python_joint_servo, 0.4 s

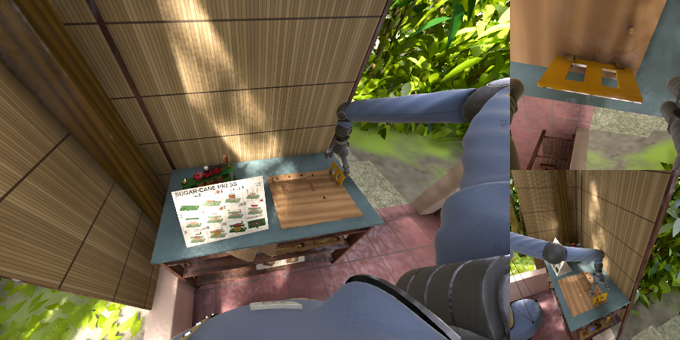R joints 99 58 -126 82 -68 -4 111, 758 -683 143, -2 -23 -97, 100 6 -3, 152, tips 0 -89 177, 15 87 178, -15 87 178. Torso joints 878. Base. Head -13 46. Camera 136 -28 875, 68 -15 -72, -22 -98 -1
arm.servo_j([1.719, 1.016, -2.195, 1.431, -1.195, -0.066, 1.931])
arm.gripper.move(0.152)
arm.move_thumb(0.000, -0.089, 0.177)
arm.move_index(0.015, 0.087, 0.178)
arm.move_middle(-0.015, 0.087, 0.178)
torso.move(0.878)
base.move(0.000, 0.000, 0.000)
head.move(-0.222, 0.798)

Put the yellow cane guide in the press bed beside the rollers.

arm.servo_j([1.712, 1.021, -2.201, 1.416, -1.183, -0.076, 1.939])
arm.move_thumb(0.000, -0.088, 0.177)
torso.move(0.877)
head.move(-0.219, 0.798)
